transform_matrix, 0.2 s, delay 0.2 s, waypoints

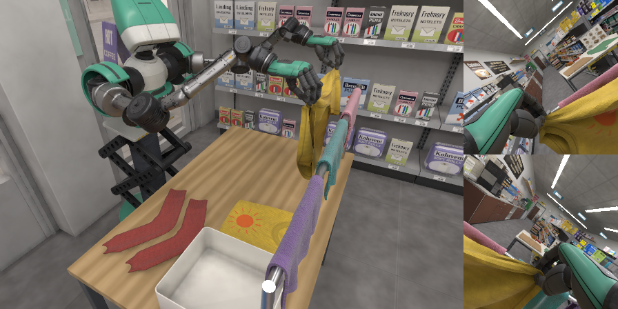R 779 -133 383, 51 1 -86, 86 0 51, 2, tips 15 40 123, 21 57 125, 5 57 125, -12 53 122, -27 54 109. L 779 218 380, 49 0 -87, -87 0 -49, 0, tips 13 -48 120, 20 -56 125, 4 -55 124, -13 -51 122, -28 -52 109. Base. Camera 919 -850 666, -39 74 -55, 89 46 -2
right matrix: 0.001 0.863 0.506 0.779 1.000 -0.004 0.006 -0.133 0.007 0.506 -0.863 0.383; gripper: 0.002; thumb: 0.015 0.040 0.123; index: 0.021 0.057 0.125; middle: 0.005 0.057 0.125; ring: -0.012 0.053 0.122; little: -0.027 0.054 0.109
left matrix: -0.005 -0.872 0.489 0.779 -1.000 0.005 -0.001 0.218 -0.001 -0.489 -0.872 0.380; gripper: 0.000; thumb: 0.013 -0.048 0.120; index: 0.020 -0.056 0.125; middle: 0.004 -0.055 0.124; ring: -0.013 -0.051 0.122; little: -0.028 -0.052 0.109
base: 0.000 0.000 0.000

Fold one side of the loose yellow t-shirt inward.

right matrix: 0.002 0.865 0.502 0.779 1.000 -0.003 0.002 -0.133 0.003 0.502 -0.865 0.368; gripper: 0.000; thumb: 0.016 0.045 0.121; index: 0.020 0.051 0.123; middle: 0.005 0.055 0.124
left matrix: -0.004 -0.874 0.486 0.775 -1.000 0.006 0.002 0.215 -0.005 -0.486 -0.874 0.365; thumb: 0.019 -0.068 0.110; index: 0.020 -0.038 0.117; middle: 0.005 -0.048 0.121; ring: -0.012 -0.051 0.122
